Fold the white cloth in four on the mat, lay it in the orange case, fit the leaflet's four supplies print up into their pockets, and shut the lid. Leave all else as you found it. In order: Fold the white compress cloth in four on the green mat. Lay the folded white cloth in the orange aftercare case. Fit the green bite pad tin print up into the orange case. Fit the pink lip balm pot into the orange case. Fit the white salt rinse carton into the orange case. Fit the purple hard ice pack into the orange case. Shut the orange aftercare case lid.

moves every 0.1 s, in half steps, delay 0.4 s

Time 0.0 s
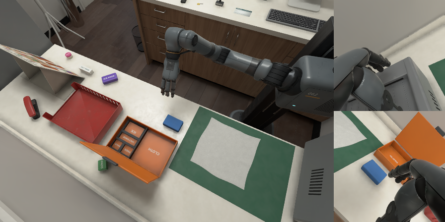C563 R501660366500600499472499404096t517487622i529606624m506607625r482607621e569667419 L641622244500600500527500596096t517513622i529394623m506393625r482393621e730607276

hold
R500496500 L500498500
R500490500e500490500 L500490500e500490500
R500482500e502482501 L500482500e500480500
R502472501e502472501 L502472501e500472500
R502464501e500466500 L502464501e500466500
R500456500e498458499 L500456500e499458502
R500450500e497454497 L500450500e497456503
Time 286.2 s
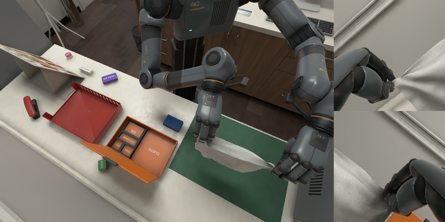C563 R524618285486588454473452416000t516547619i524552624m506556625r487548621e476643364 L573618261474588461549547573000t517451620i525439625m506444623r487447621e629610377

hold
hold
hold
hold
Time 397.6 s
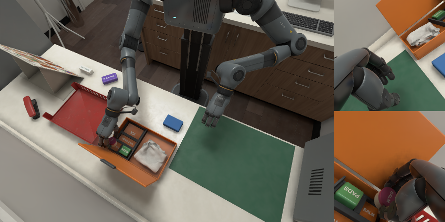C563 R424678302486595474453470417032t517522623i526571625m506571624r487542557e443646425 L540667322492598484546518587027t517475623i525432624m506431625r485431621e634632394

R501538498500502500500
R500530500
R500522500
R500518500t502516497m500496499r500501500
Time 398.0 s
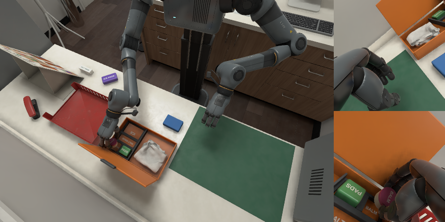C563 R424682302486595474453470417032t517522623i526571625m506571624r487542557e443646425 L540667322492598484546518587027t517475623i525432624m506431625r485431621e634632394

R499516498502500499500
R499512498505500497500
R499506498
hold
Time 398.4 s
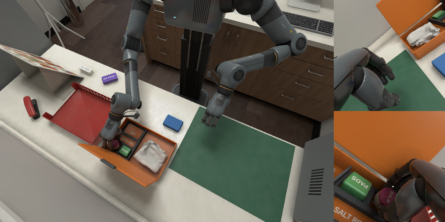C563 R424688302485595474453470417032t517522623i526571625m506570624r487542557e445647425 L540667322492598484546518587027t517475623i525432624m506431625r485431621e634632394

hold
Rt501508499i500495499m500498500
Rt500501500i500499500m500501500
Rt500499500i500501500
Rt500498500i500502500m500502500
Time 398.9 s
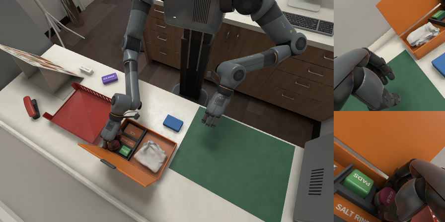C563 R424689302486596475452471417032t517522623i526571625m506570624r486543557e446647424 L540667322492598484546518587027t517475623i525432624m506431625r485431621e634632394

Rt500497500i500502500m500503500
Rt500497500i500503500m500504500
Rt500495500m500506500
Rm500507500
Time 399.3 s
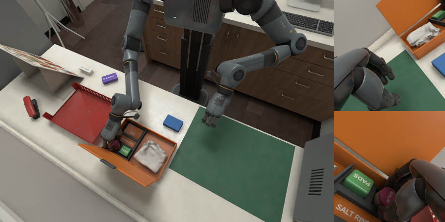C563 R424689302486596475452472417034t517521623i526573625m506571624r486543557e446647424 L540667322492598484546518587027t517475623i525432624m506431625r485431621e634632394

Rt500494500m500507500
Rt500497501m500507501
R498490499t499500500m500506501
R499466502t500502500m500506501
R499436510t500501500
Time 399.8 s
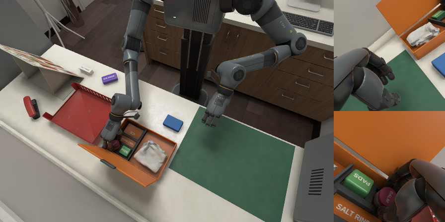C563 R424689302486596475452472417039t517519623i526576625m506572624r486543557e446647424 L540667322492598484546518587027t517475623i525432624m506431625r485431621e634632394

R498414522502498499500m500503500e468490518
R487416550i500501500m500498500r500498504e458496538
R476436583505500497500r500498506
R466462607507500498500r500498507
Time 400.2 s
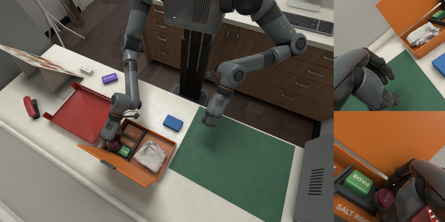C563 R424686302486596475452472417044t517516623i526576625m506577624r486543557e445647424 L540667322492598484546518587027t517475623i525432624m506431625r485431621e634632394

R461482618507500498500r500499506
R459496624506500495500
R459498624506500495500r500500503
R459498624507500496500
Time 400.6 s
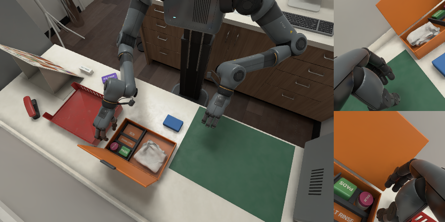C563 R422670312487596477453474416044t517516623i526577625m506578624r487541560e437647433 L540667322492598484546518587027t517475623i525432624m506431625r485431621e634632394

R460498622507500498500e479482615
R458500623507500498500e485474616
R456500622507498496500
R454500622507500496500
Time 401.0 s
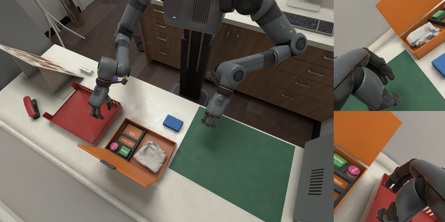C563 R414667338490597480452477415044t517516623i526577625m506577624r487540566e431649456 L540667322492598484546518587027t517475623i525432624m506431625r485431621e634632394

R450500619507500498500
R445502615507500498500
R440504612507500498500
R434506610507500498500
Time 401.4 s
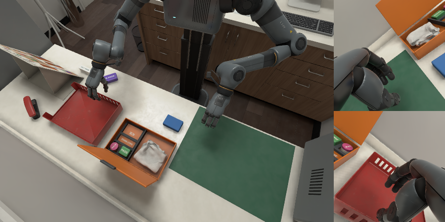C563 R405667364492598484452482414044t517516623i526577625m506577624r487540567e428645481 L540667322492598484546518587027t517475623i525432624m506431625r485431621e634632394

R431506607507500496500
R426508601
R422508596505500497500
R417510592507500498500
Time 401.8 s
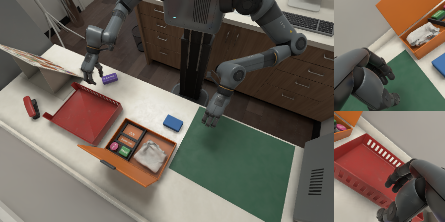C563 R392667392494599489453487413044t517516623i526577625m506577624r487540567e433633507 L540667322492598484546518587027t517475623i525432624m506431625r485431621e634632394

R416514588507500498500
R419526570
R426544545502500499500
R439552522
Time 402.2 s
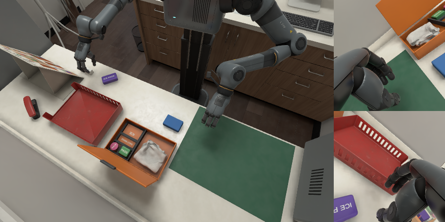C563 R378669411496600492453491412044t517516623i526577625m506577624r487540567e436626515 L540667322492598484546518587027t517475623i525432624m506431625r485431621e634632394

R460550501502500501500
R479536492
R491516495
hold
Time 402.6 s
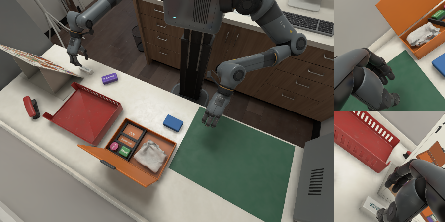C563 R361674427498600494453494412044t517516623i526577625m506577624r487540567e434622516 L540667322492598484546518587027t517475623i525432624m506431625r485431621e634632394

R502498501
hold
R502508499
R506518500500502500500
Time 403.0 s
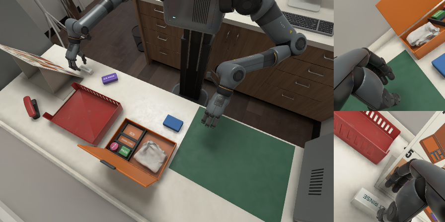C563 R355682426498600495453495412044t517516623i526577625m506577624r487540567e431625512 L540667322492598484546518587027t517475623i525432624m506431625r485431621e634632394

R508526500
R508530500
R506530502
R502526501
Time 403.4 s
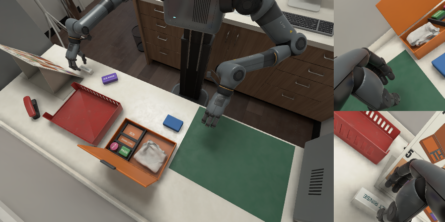C563 R355682427497600495453495412044t517516623i526577625m506577624r487540567e431625512 L540667322492598484546518587027t517475623i525432624m506431625r485431621e634632394

R500518500
hold
hold
Rt500503500i500496500m500498500
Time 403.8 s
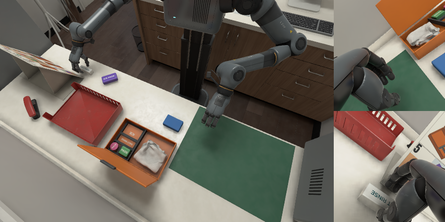C563 R356688427497600495452495412044t517516623i526577625m506577624r487540567e433627511 L540667322492598484546518587027t517475623i525432624m506431625r485431621e634632394

Rt500508500i499491500m500492500
Rt500512500i499487500m500489500
Rt500511500i499492500m500489500
Rt500506500i499493499m500495500
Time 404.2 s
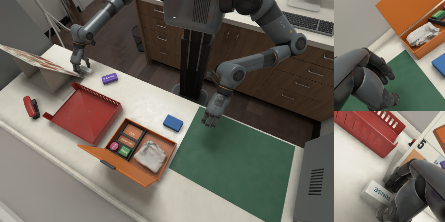C563 R356691427497600495452495412044t517516623i526577625m506577624r487540567e433628511 L540667322492598484546518587027t517475623i525432624m506431625r485431621e634632394

Rt500501499i500496499m500500499
Rt501508497i499493498m500497498r500500498
Rt501514496i499491498m500495498r500500497
Rt502517496m500494498
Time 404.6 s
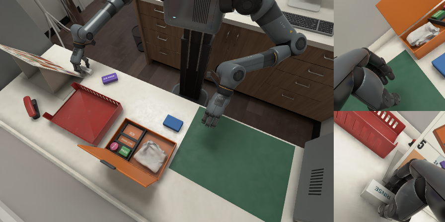C563 R356691427497600495452495412027t517524624i525568625m506568625r487540567e433628511 L540667322492598484546518587027t517475623i525432624m506431625r485431621e634632394

Rr500500497
R500498500i499491497m500494498r500500497
R500492500
R500484500r500500497
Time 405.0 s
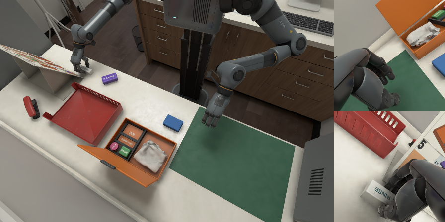C563 R356691427497600495452495412026t517524623i525566625m506567624r487540565e433628511 L540667322492598484546518587027t517475623i525432624m506431625r485431621e634632394

R500474500
R499466502
R499462502r500501497
R500464500
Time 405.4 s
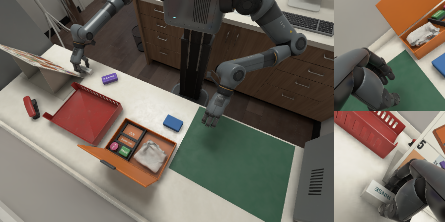C563 R356690427497600495452495412025t517525623i525566625m506567624r487540562e433628511 L540667322492598484546518587027t517475623i525432624m506431625r485431621e634632394

R500478500
R500492500
Rr500501499
hold
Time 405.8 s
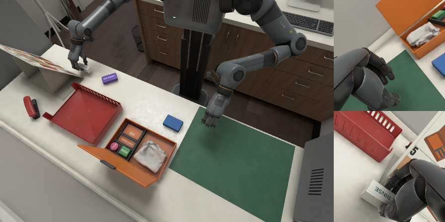C563 R356683427497600495452494412025t517525623i525566625m506567624r487541559e432626512 L540667322492598484546518587027t517475623i525432624m506431625r485431621e634632394

R502496501
R513480500
R528460498
R549442483499502502500
R568438466498502501500
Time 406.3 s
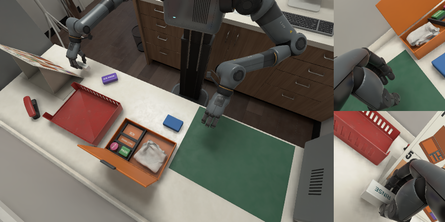C563 R356681427497600495452495412025t517525623i525566625m506567624r487542557e432625513 L540667322492598484546518587027t517475623i525432624m506431625r485431621e634632394

R578454440498500501500
R582476418498500501500
R580490407498500501500
R579496402495500503500
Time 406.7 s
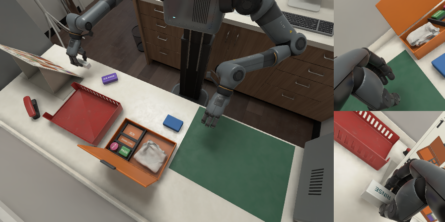C563 R362673425497600495452494413025t517525623i525566625m506567624r486542556e434623516 L540667322492598484546518587027t517475623i525432624m506431625r485431621e634632394

R579496402
R579494400495498503500
R575494399495498503500
R574498397496500501500
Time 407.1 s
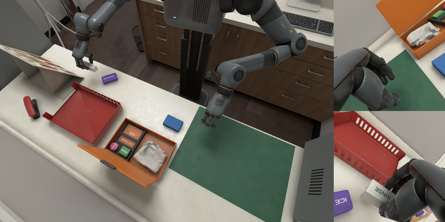C563 R379667409495600493451492413025t517525623i525566625m506567624r486542556e434626514 L540667322492598484546518587027t517475623i525432624m506431625r485431621e634632394

R571498394496500501500
R569498393497500503500
R565498394497500503500
R565498394
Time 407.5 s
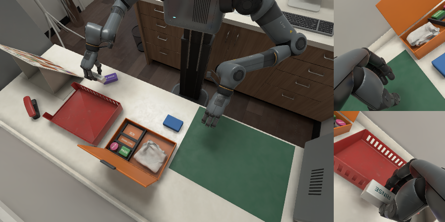C563 R396666388493599491452488413025t517525623i525566625m506567624r486542556e430634501 L540667322492598484546518587027t517475623i525432624m506431625r485431621e634632394

R563498391496498501500
R561498391495498503500
R561500391
R561500391495500503500
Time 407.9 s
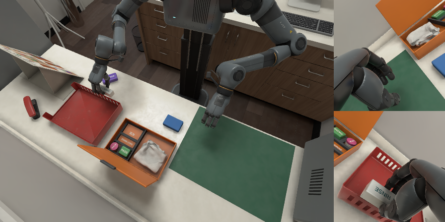C563 R410666365491599489451486414025t517525623i525566625m506567624r486542556e426643479 L540667322492598484546518587027t517475623i525432624m506431625r485431621e634632394

R560500388
R559502390497500503500
R548518401497500503500
R536538415
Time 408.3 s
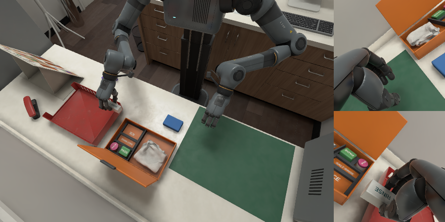C563 R424666341489599487452483414025t517525623i525566625m506567624r486542556e429647455 L540667322492598484546518587027t517475623i525432624m506431625r485431621e634632394

R515550442496498501500
R500548471e511498484
R494532492
R494512500
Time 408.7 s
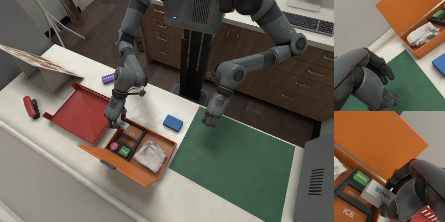C563 R437669315487598485452481415025t517525623i525566625m506567624r486542556e439646428 L540667322492598484546518587027t517475623i525432624m506431625r485431621e634632394

hold
hold
R495520494500502500500
R493538490
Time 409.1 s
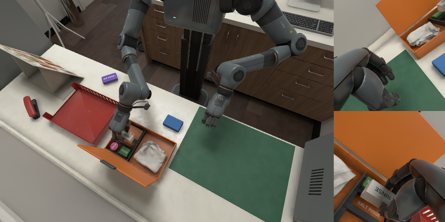C563 R438676308486598484453479414025t517525623i525566625m506567624r486542556e441645426 L540667322492598484546518587027t517475623i525432624m506431625r485431621e634632394

R495542490
R496536493
R499528496498500499500
R502520501
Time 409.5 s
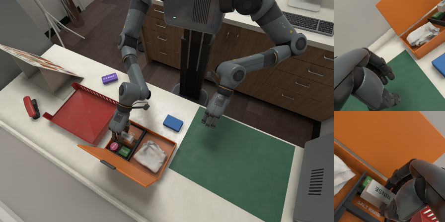C563 R437678308486598483452479415025t517525623i525566625m506567624r486542556e441645426 L540667322492598484546518587027t517475623i525432624m506431625r485431621e634632394

R504514501
R504510501
R502512501
R500512500
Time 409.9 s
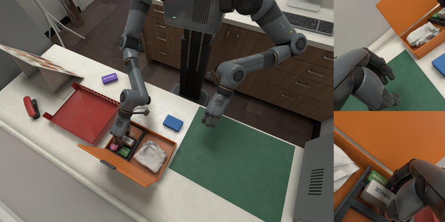C563 R436686306486598483452479415025t517525623i525566625m506567624r486542556e444646425 L540667322492598484546518587027t517475623i525432624m506431625r485431621e634632394

R500506500
R500504500
hold
hold
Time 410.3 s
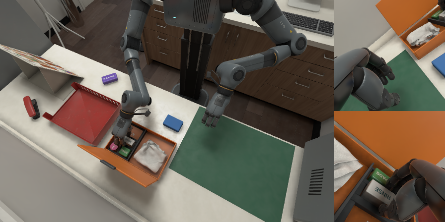C563 R437689306487598483452479415025t517525623i525566625m506567624r486542556e445647425 L540667322492598484546518587027t517475623i525432624m506431625r485431621e634632394

Rt502508498i500495499m500497499
Rt501500500i500499500m500499500
Rt500499500i500501500m500501500
Rt500498500i500502500m500502500
Rt500497500i500502500m500502500
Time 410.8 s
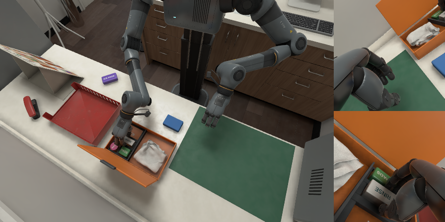C563 R437689306487598483452479415025t516525623i525566625m506567624r486542556e445647425 L540667322492598484546518587027t517475623i525432624m506431625r485431621e634632394

Ri500502500m500502500
hold
Rt500496501
R499488502500498500500
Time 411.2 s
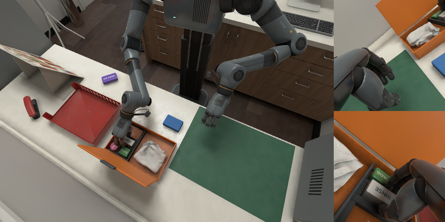C563 R437689306487598483452479415028t516524623i525569625m506569624r486542556e445647425 L540667322492598484546518587027t517475623i525432624m506431625r485431621e634632394

R498460506502492501500t500495501
R489432522502478501500t500494500i501506500m500505500r500499502
R478418548502458499500t500490500i501512500m500511500r500499505e422476554
R465430575504442499500t500486500i502516500m500516500r500500506
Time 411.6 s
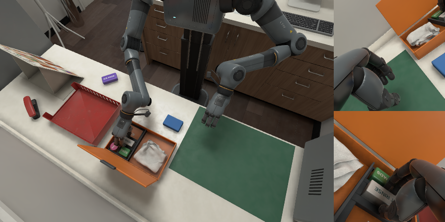C563 R437689306487598483452479415031t516523623i526570625m506571624r486542556e445647425 L540667322492598484546518587027t517475623i525432624m506431625r485431621e634632394

R460458594506434500500t500483500i502518500m500518500r500499506
R459484603506432500500t500482500i502518500m500519500r500499505
R459496605506430500500t501482499i502517499m500519500r500499504
R458502607509430498500t501486498i501513498m500515500
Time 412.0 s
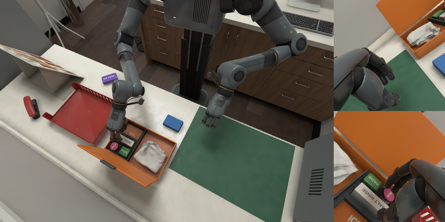C563 R434675313491598482472480406047t516514624i526578625m506578624r487541560e436644431 L540667322492598484546518587027t517475623i525432624m506431625r485431621e634632394

R456502608508430500500i501508498e448418570
R456500606506430500500e469438556
R457498604506430500500e484458541
R457498604506430500500
